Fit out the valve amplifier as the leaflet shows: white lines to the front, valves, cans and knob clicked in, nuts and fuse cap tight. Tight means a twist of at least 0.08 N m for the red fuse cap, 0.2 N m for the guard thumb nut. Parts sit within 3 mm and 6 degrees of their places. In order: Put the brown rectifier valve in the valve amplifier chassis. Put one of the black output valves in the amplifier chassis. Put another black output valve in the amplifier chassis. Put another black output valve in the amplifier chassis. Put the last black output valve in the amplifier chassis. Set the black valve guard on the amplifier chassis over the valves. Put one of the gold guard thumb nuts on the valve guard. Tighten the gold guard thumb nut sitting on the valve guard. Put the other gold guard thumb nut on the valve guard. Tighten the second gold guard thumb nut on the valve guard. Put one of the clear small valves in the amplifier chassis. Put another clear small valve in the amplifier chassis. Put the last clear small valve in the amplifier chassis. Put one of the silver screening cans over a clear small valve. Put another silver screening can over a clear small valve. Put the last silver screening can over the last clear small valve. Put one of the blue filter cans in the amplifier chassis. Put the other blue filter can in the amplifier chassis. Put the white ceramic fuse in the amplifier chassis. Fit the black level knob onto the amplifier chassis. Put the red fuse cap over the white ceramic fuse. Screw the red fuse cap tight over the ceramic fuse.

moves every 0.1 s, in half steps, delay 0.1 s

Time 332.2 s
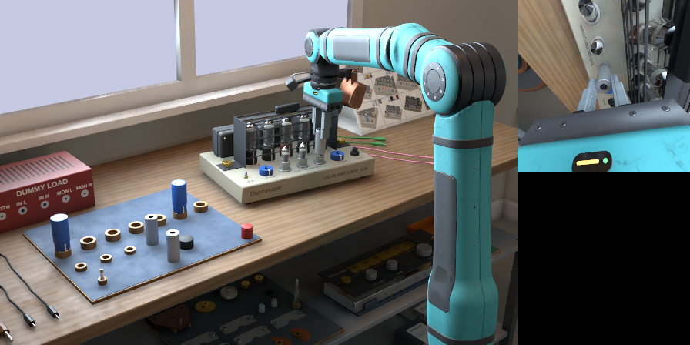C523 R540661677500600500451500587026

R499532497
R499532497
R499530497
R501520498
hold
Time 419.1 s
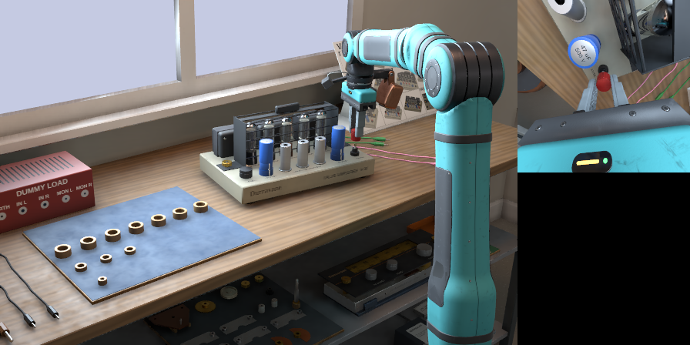C523 R565664691500600500467500595025

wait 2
R499508496
R499518496
R499526496
R499528496
R501528496
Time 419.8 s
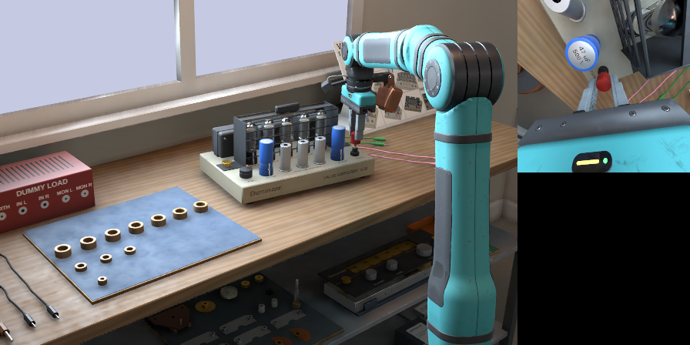C523 R565667691500600500467500595025

R501526498500502500500
R501518498500514500500
R501510498500528500500
R501502498502538501500
R501502498502544501500
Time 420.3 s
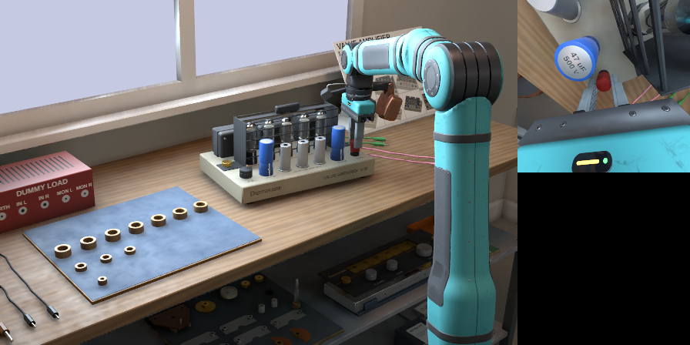C523 R565672690500600500474500596025

R500502498502544500500
R500502498500540500500
R500502498500528500500
hold
hold
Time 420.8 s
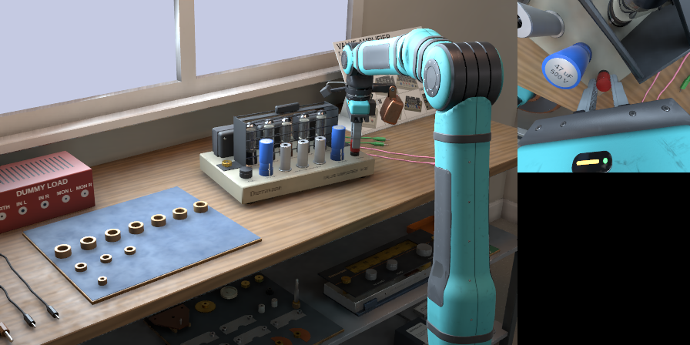C523 R565672690500600500502500600025

hold
hold
R500502498500500500510
R500502498500500500504
hold
